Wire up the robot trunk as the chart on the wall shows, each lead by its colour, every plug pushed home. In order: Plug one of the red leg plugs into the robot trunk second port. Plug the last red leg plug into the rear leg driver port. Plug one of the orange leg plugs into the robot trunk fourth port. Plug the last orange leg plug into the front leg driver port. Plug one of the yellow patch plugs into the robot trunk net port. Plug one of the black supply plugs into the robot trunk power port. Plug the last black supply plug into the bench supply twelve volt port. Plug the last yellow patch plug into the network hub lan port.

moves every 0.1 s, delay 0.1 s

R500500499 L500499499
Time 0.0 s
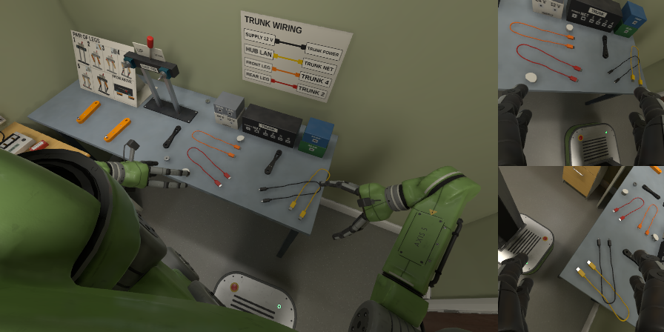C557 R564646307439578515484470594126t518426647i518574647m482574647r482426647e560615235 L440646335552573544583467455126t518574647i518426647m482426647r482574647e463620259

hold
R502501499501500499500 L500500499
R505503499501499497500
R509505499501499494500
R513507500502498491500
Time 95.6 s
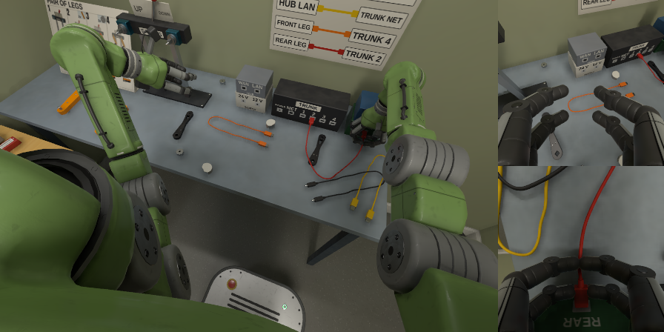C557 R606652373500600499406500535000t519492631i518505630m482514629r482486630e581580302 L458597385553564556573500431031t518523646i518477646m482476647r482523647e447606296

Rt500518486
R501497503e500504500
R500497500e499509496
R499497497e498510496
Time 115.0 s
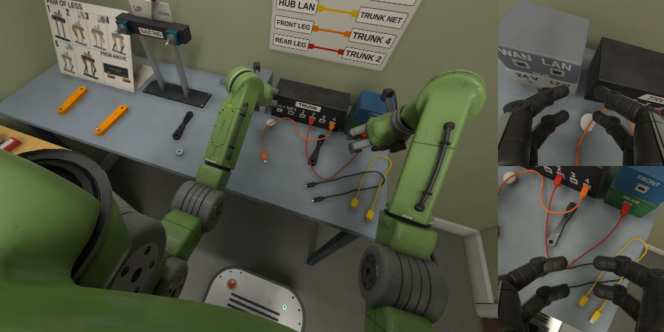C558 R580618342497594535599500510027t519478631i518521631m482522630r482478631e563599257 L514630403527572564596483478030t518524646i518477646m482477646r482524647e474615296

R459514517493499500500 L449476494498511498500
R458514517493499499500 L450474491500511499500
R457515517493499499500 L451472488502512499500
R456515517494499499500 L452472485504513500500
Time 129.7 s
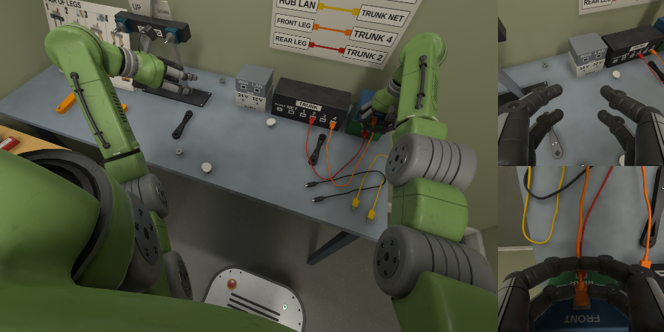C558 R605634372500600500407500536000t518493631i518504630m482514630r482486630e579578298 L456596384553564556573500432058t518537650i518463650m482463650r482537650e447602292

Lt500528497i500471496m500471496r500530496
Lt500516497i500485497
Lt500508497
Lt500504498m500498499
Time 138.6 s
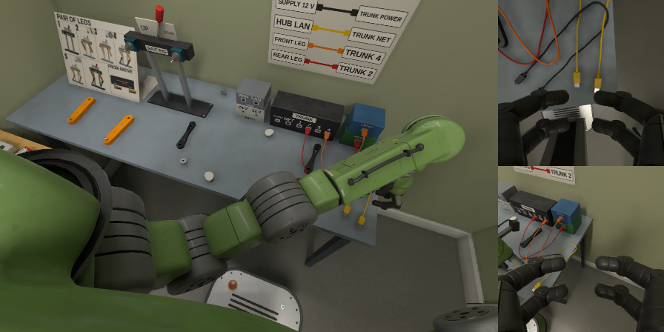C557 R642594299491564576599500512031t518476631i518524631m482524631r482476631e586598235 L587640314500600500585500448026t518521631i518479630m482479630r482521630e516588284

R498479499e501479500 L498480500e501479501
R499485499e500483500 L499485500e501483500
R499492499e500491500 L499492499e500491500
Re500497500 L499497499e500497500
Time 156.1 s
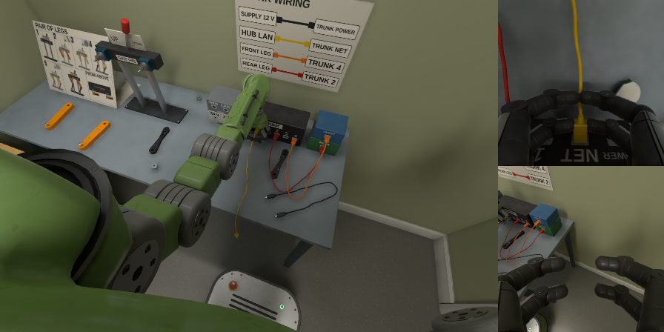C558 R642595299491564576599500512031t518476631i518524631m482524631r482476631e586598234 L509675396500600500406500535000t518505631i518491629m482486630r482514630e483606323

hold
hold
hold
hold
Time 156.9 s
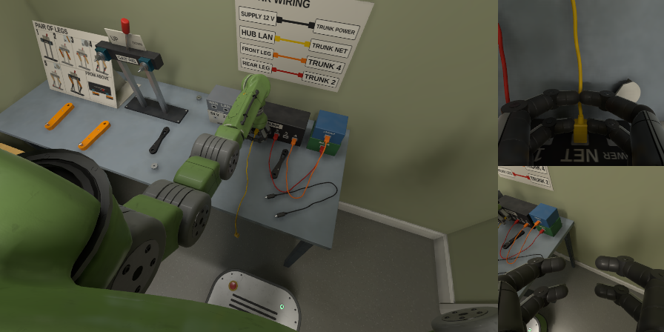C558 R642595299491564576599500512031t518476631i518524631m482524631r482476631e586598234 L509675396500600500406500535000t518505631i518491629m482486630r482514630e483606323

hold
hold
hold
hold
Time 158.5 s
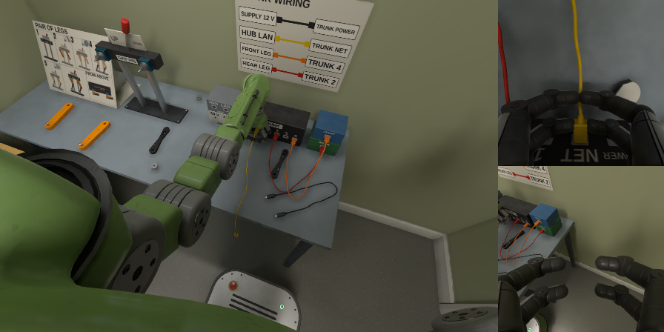C558 R642595299491564576599500512031t518476631i518524631m482524631r482476631e586598234 L509675396500600500406500535000t518505631i518491629m482486630r482514630e483606323

hold
hold
hold
hold
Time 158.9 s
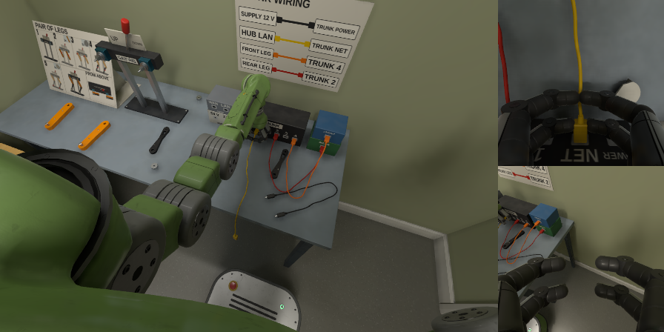C558 R642595299491564576599500512031t518476631i518524631m482524631r482476631e586598234 L509675396500600500406500535000t518505631i518491629m482486630r482514630e483606323

hold
hold
hold
hold
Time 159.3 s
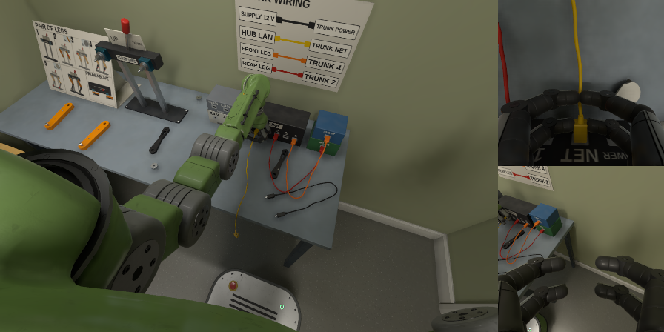C558 R642595299491564576599500512031t518476631i518524631m482524631r482476631e586598234 L509675396500600500406500535000t518505631i518491629m482486630r482514630e483606323

hold
hold
hold
hold
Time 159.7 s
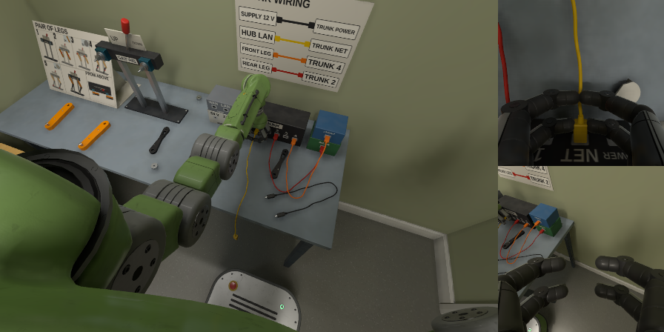C558 R642595299491564576599500512031t518476631i518524631m482524631r482476631e586598234 L509675396500600500406500535000t518505631i518491630m482486630r482514630e483606323

hold
hold
hold
hold
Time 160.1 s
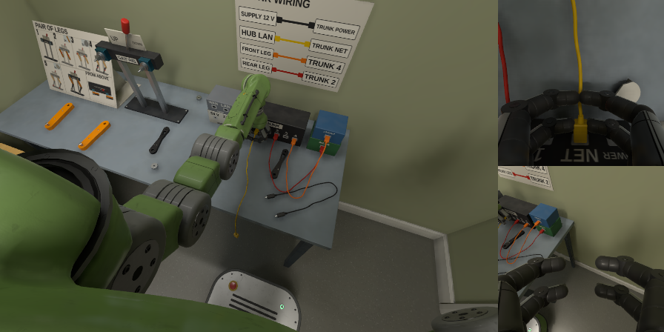C558 R642595299491564576599500512031t518476631i518524631m482524631r482476631e586598234 L509675396500600500406500535000t518505631i518491630m482486630r482514630e483606323

hold
hold
hold
hold
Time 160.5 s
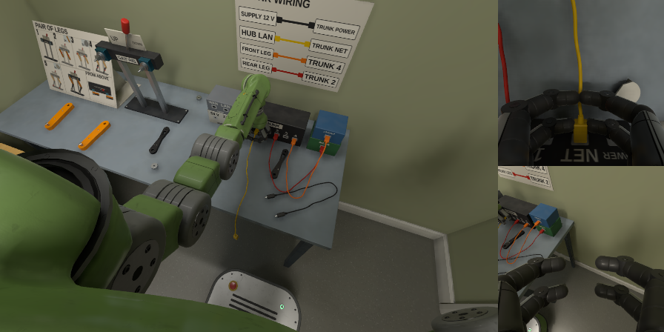C558 R642595299491564576599500512031t518476631i518524631m482524631r482476631e586598234 L509675396500600500406500535000t518505631i518491630m482486630r482514630e483606323

hold
hold
hold
hold
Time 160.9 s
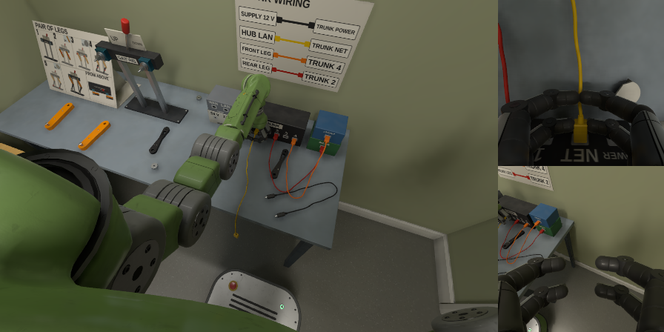C558 R642595299491564576599500512031t518476631i518524631m482524631r482476631e586598234 L509675396500600500406500535000t518505631i518491630m482486630r482514630e483606323

hold
hold
hold
hold
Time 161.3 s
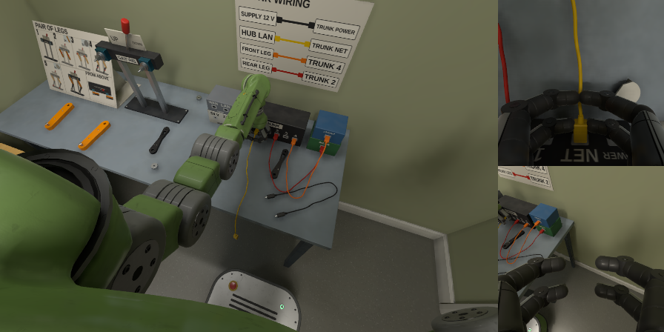C558 R642595299491564576599500512031t518476631i518524631m482524631r482476631e586598234 L509675396500600500406500535000t518505631i518491630m482486630r482514630e483606323

hold
hold
hold
hold
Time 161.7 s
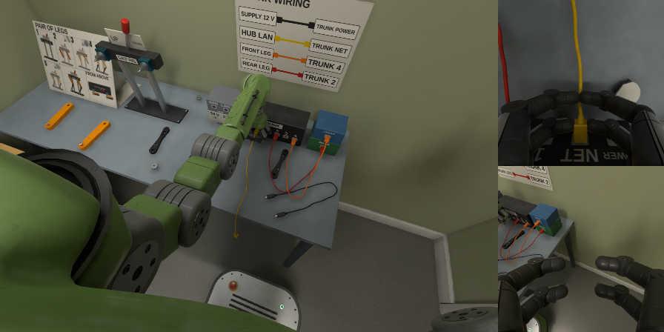C558 R642595299491564576599500512031t518476631i518524631m482524631r482476631e586598234 L509675396500600500406500535000t518505631i518491630m482486630r482514630e483606323

hold
hold
hold
hold
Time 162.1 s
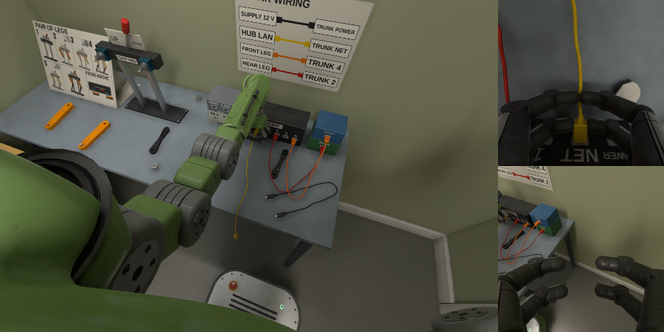C558 R642595299491564576599500512031t518476631i518524631m482524631r482476631e586598234 L509675396500600500406500535000t518505631i518491630m482486630r482514630e483606323

hold
hold
hold
hold
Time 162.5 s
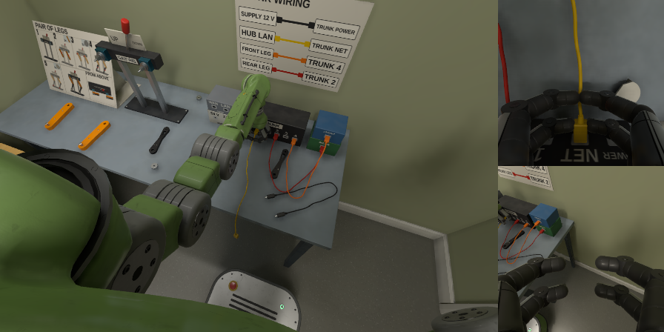C558 R642595299491564576599500512031t518476631i518524631m482524631r482476631e586598234 L509675396500600500406500535000t518505631i518491630m482486630r482514630e483606323

hold
hold
hold
hold
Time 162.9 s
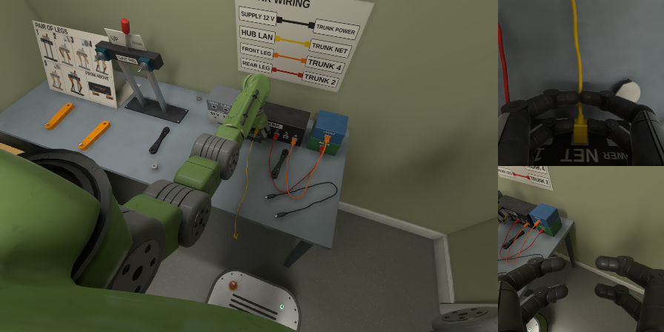C558 R642595299491564576599500512031t518476631i518524631m482524631r482476631e586598234 L509675396500600500406500535000t518505631i518491630m482486630r482514630e483606323

hold
hold
hold
hold
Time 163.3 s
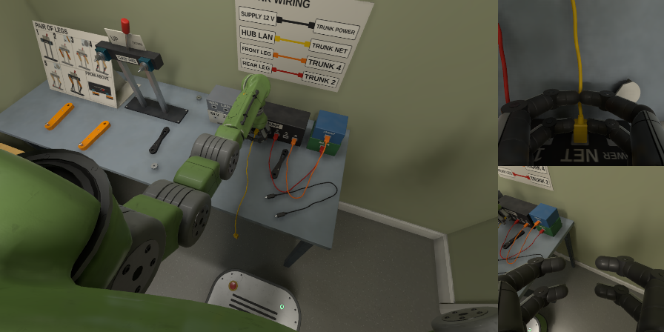C558 R642595299491564576599500512031t518476631i518524631m482524631r482476631e586598234 L509675396500600500406500535000t518505631i518491630m482486630r482514630e483606323

hold
hold
hold
hold
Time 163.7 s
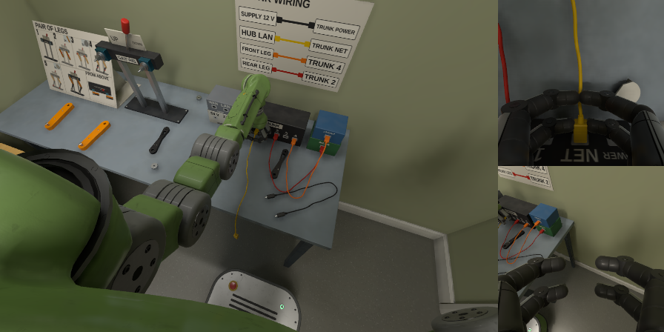C558 R642595299491564576599500512031t518476631i518524631m482524631r482476631e586598234 L509675396500600500406500535000t518505631i518491630m482486630r482514630e483606323

hold
hold
hold
hold
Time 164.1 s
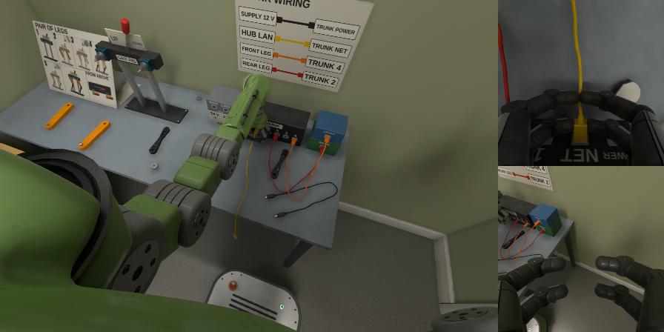C558 R642595299491564576599500512031t518476631i518524631m482524631r482476631e586598234 L509675396500600500406500535000t518505631i518491630m482486630r482514630e483606323

hold
hold
hold
hold
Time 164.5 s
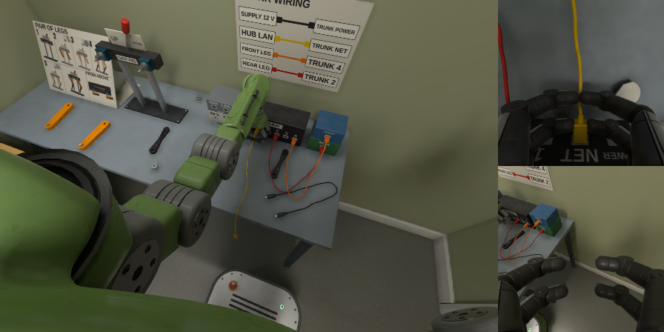C558 R642595299491564576599500512031t518476631i518524631m482524631r482476631e586598234 L509675396500600500406500535000t518505631i518491630m482486630r482514630e483606323

hold
hold
hold
hold
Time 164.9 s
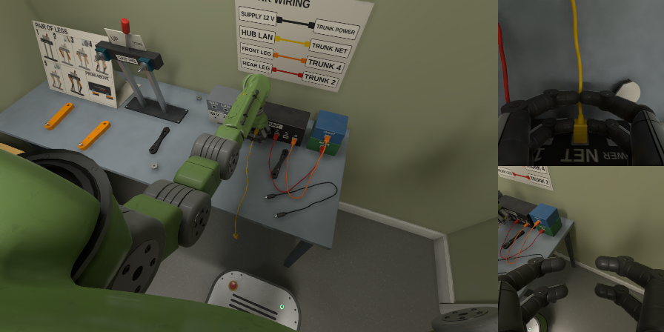C558 R642595299491564576599500512031t518476631i518524631m482524631r482476631e586598234 L509675396500600500406500535000t518505631i518491630m482486630r482514630e483606323

hold
hold
Rt500498503i500502503m500502503r500498503
Rt500488510i500514511m500514511r500486511
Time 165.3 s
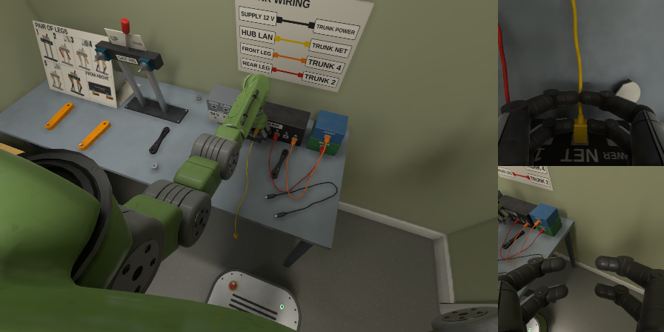C558 R642595299491564576599500512032t518476631i518524631m482524631r482476631e586598234 L509675396500600500406500535000t518505631i518491630m482486630r482514630e483606323

Rt500471516i500532517m500532517r500468517
Rt500457513i500541513m500541513r500459513
Ri500535505m500535505r500465505
Rt500479499i500520499m500520499r500480499
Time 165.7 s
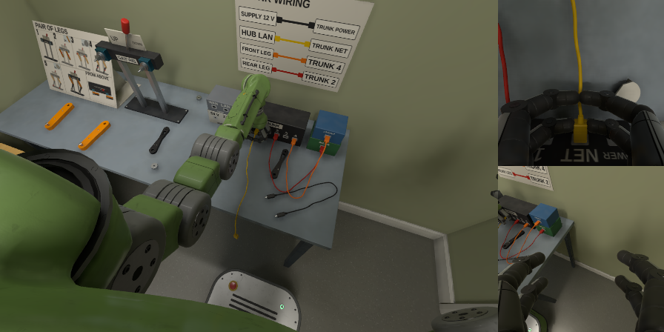C558 R642595299491564576599500512105t518439649i518560648m482561648r482440648e586598234 L509675396500600500406500535000t518505631i518491630m482486630r482514630e483606323

Rt500492498
Rr500497499
hold
Ri500501500
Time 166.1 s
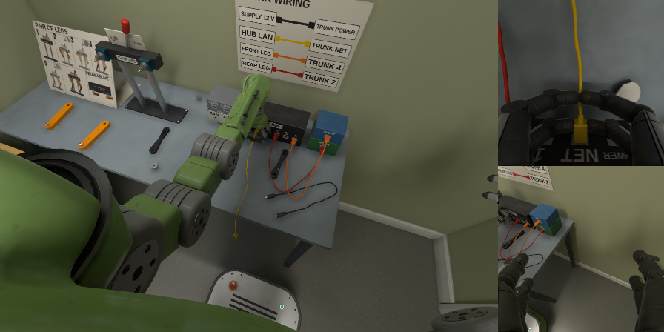C558 R642595299491564576599500512126t518426647i518573647m482573647r482426647e586598234 L509675396500600500406500535000t518505631i518491630m482486630r482514630e483606323

hold
Rt500503500i500498500m500499500r500502500
R496503502500497500500t500508500i500492500m500493500r500508500 Lt500488490i500519486m500521486r500479486
R492508507499494500500t500512500i500489500m500489500r500512500e505506505 Lt500503497i500504496m500507495r500493495e500499501
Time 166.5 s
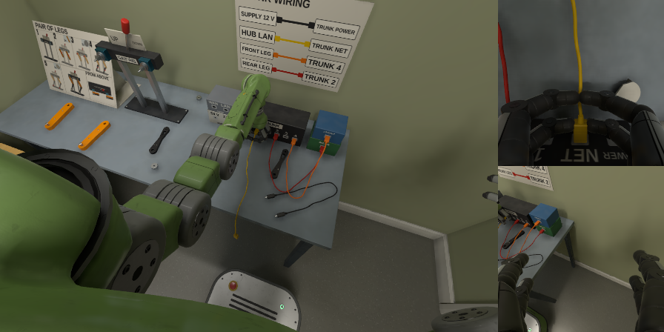C558 R642595299491564576599500512126t518428647i518572647m482573647r482428647e586598234 L509675396500600500406500535000t518505631i518491630m482486630r482514630e483606323

R487514513499490501500t500511500i500489500m500489500r500512500e507511509 Lt500516501i500489501m500493500r500507500e500498501
R483518517499487501500t500508500i500489500m500490500r500511500e507511511 Lt500519502i500484501m500490500r500510500e500497501
R479522519499484501500t500506500i500489500m500490500r500511500e504508511 L498497497t500518502i500483502m500489501r500511501
R475525520499482502500t500504500i500489500m500490500r500511500e502503507 L498493495t500507500i500492501m500493501r500506501e499505497
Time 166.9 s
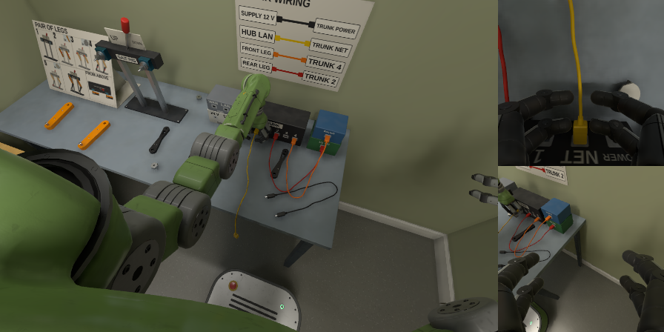C558 R636601305478565573596502527101t518441647i518558647m482559647r482442647e588600237 L509675396500600500406500535024t518521632i518481630m482480630r482520630e483605323

R472526520500481502500t500505500i500489500m500490500r500511500e500504512 L497489493t500501499m500498500e498506495
R470526519500481502500t500506500i500489500m500490500r500512500 L496487491t500498499e498505494
R468525518501481502500t500508500i500489500m500490500r500512500 L495483491499496500500m500501500r500499500e498500497
R467526516501481503500t500509500i500489500m500489500r500512500 L495482490497491501500
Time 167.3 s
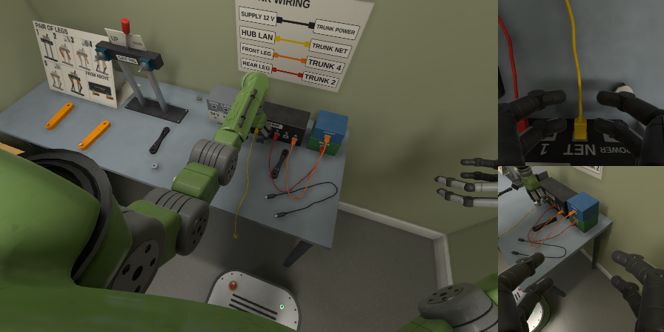C558 R625613313458565564585504552081t518448647i518545647m482547647r482456647e588603241 L508671393500600501406500535032t518524631i518476631m482476630r482524631e482608320

R466526514501481503500t500509500i500488500m500489500r500512500 L495481490495487501500
R465525512501481503500t500509500i500488500m500488500r500512500 L495481489494484501500
R463525510502481503500t500508500i500488500m500488500r500512500e494500510 L493480491493481501500e500491503
R461524508502481504500t500511500i500487500m500487500r500512500 L492480492493480501500
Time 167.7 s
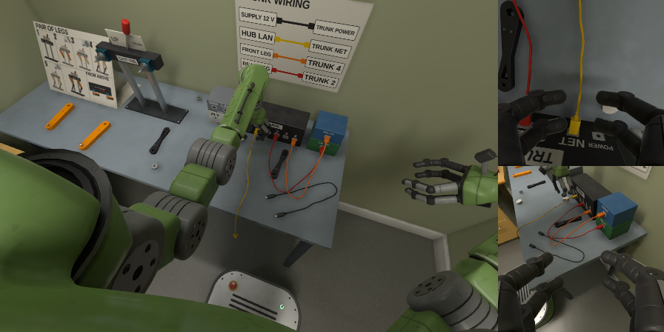C558 R610624319440562550568507573056t518460647i518531647m482533647r482470647e586605245 L506664389499600495401500516032t518524630i518476631m482476631r482523631e481606319

R460524506503482504500t500512500i500494500m500488500r500506500 L491480493493481500500
R460523504503482504500t500512500i500494500m500494500r500505500 L491481494493481500500
R459523502503482505500t500512500m500495500 L490482495493481499500
R458522500503482506500t500506498i500488497m500489497r500511497 L489482496494481499500
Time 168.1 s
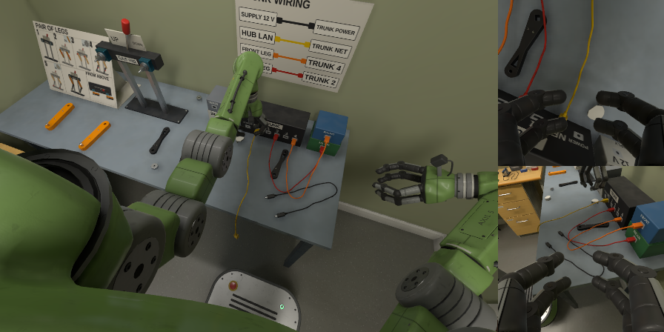C558 R594634321425556535546507588032t518474647i518522647m482522647r482479647e582606249 L503656387502599486401500488032t518524630i518476631m482476631r482523631e480600321

R458522497503482506500t500501500i500498500m500498500r500501500 L488482496494481499500
R458521494504482506500t500502500i500501500m500501500 L488482497494481498500
R457520491504483507500 L488482497494481497500
R456519489504483507500t500503500 L488482497494481497500
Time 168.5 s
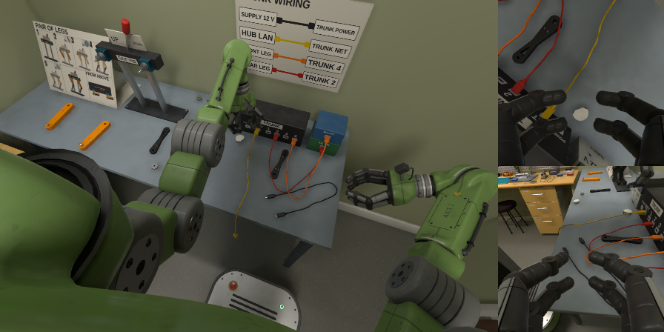C558 R576643319414548517521505598024t518478647i518518647m482518647r482482647e579606252 L499649385509597479408501462032t518524630i518476631m482476631r482523631e476593323

R455520488504483508500 L487482497494482497500e489491505
R454520488504484508500 L487483498494482497500e488495505
R455522493502489506500 L487484499495481496500
R458522499501494503500e491515501 L488483499495481496500e487494501
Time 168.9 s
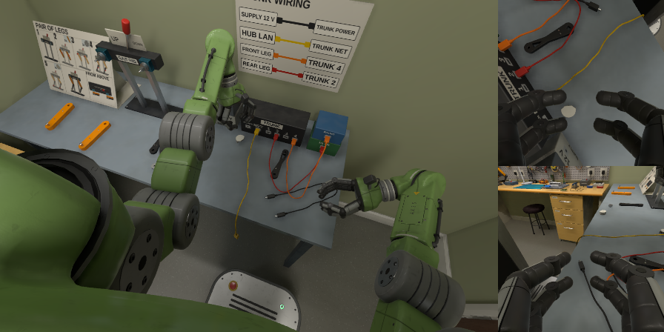C558 R555653314407537497497501600023t518481646i518520647m482520647r482481647e573608254 L493641385521595476423500436032t518524630i518476631m482476631r482523631e470587323

R463520502 L487483498495481496500e486497500
R469517503e492510497 L487482498495481496500e486497499
R476513502 L487483498496482495500e486497497
R483508501501501500500e496503499 L487481499497482495500e486497495
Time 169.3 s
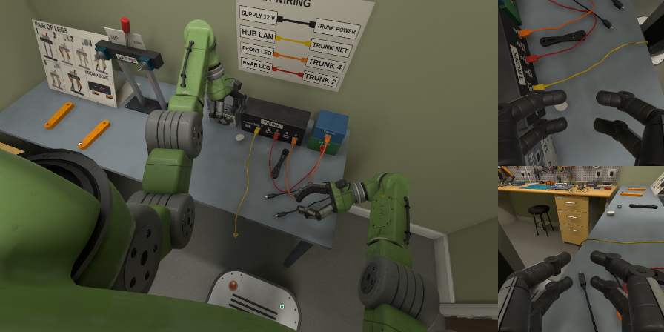C558 R543659315407536495495501600023t518481646i518520647m482520647r482481647e569612253 L489634385532592476441500419032t518524630i518476631m482476631r482523631e466586323

R491505499 L486484498497481495500e486500494
L487482498497481494500e486498492
R500500499 L487484498497481494500e486499491
L486483498498481494500e487502491
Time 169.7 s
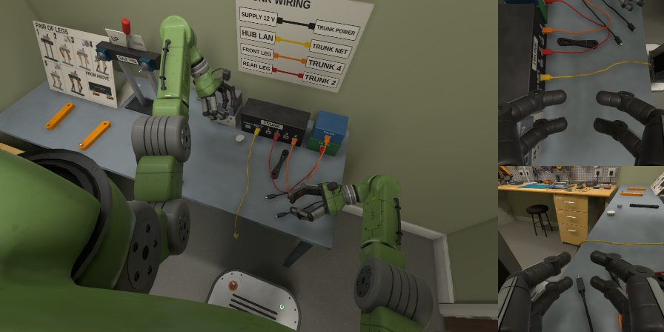C558 R539662316407536495495500600023t518481646i518520647m482520647r482481647e567613253 L484628385544588483465500406032t518524630i518476631m482476631r482523631e460586319

L486483498498482494500e488504489
L486482498499482494500
L486482499499481494500
L486483499500481494500
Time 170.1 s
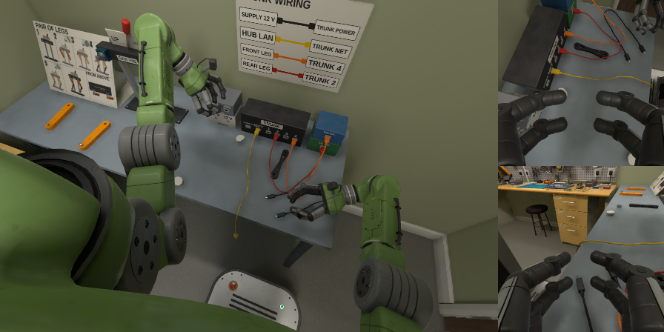C558 R539662316407536496495500600023t518481646i518520647m482520647r482481647e567613253 L478621385554584495491500400032t518524630i518476631m482476631r482523631e455587314

L486483498500481494500
L485483498500482494500
Re501499501 L485483498501482494500e492511486
L485483498502481494500
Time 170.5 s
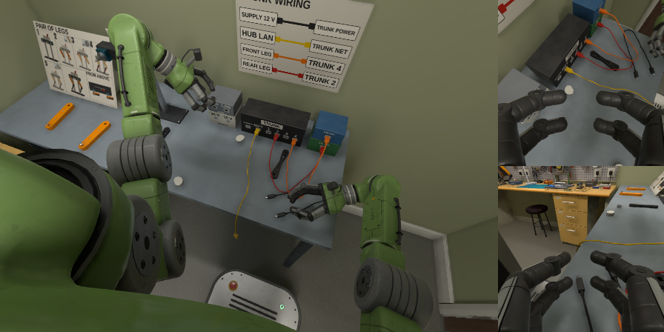C558 R539662316407536496495500600023t518481646i518520647m482520647r482481647e567613253 L472614385561579511518500402032t518524630i518476631m482476631r482523631e451588307

L485483498502481494500
L485482498502481494500
L485483497502482494500
L485484497503482494500
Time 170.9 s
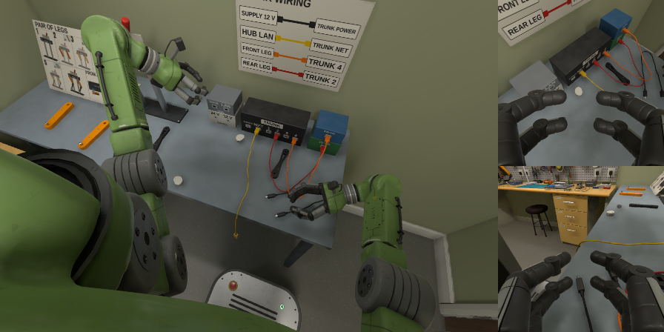C558 R539661316407536496495500600023t518481646i518520647m482520647r482481647e567612253 L466606386561573530544500410032t518524630i518476631m482476631r482523631e449591300

L485484497503481495500
L485485497504481495500
L488486498504484496500
L490488498503487497500
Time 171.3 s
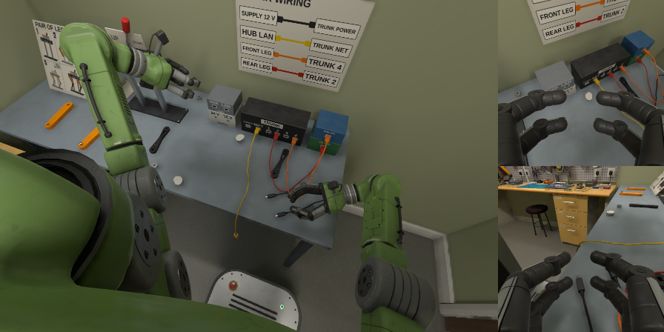C558 R539661316407536496495500600023t518481646i518520647m482520647r482481647e567612253 L460600386556566549566500425032t518524630i518476631m482476631r482523631e449596293

L493491498502492498500
L495494498
L497496498
hold
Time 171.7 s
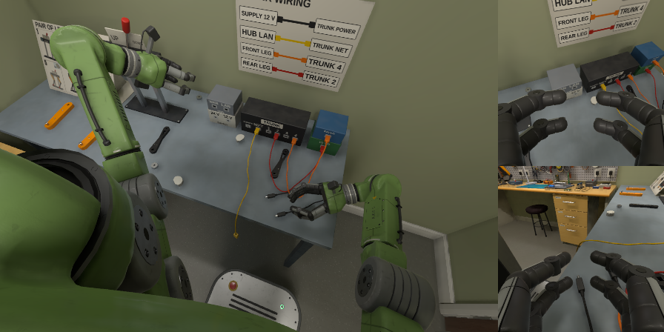C558 R539661316407536496495500600023t518481646i518520647m482520647r482481647e567612253 L457596386553564556573500432032t518524630i518476631m482476631r482523631e449598290

hold
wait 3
R500499498 L501499498
hold
hold
